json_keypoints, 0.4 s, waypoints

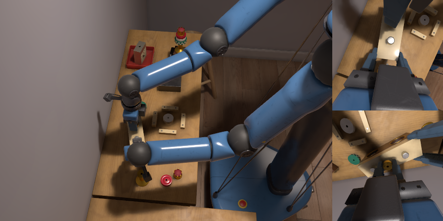R 601 94 132, 0 0 -100, 6 100 0, 27. L 579 184 97, 12 -52 -85, -98 -22 0, 55. Base. Camera 450 777 1204, 3 -57 -82, -100 -5 0
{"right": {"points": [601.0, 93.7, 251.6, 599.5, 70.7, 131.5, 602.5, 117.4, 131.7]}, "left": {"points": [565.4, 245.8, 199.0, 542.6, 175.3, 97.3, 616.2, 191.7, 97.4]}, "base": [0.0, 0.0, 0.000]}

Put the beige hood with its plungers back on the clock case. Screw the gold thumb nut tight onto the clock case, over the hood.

{"right": {"points": [599.1, 93.9, 249.3, 598.5, 84.3, 129.3, 599.8, 104.3, 129.4]}, "left": {"points": [565.5, 245.6, 198.9, 547.4, 176.3, 97.1, 611.5, 190.7, 97.1]}}
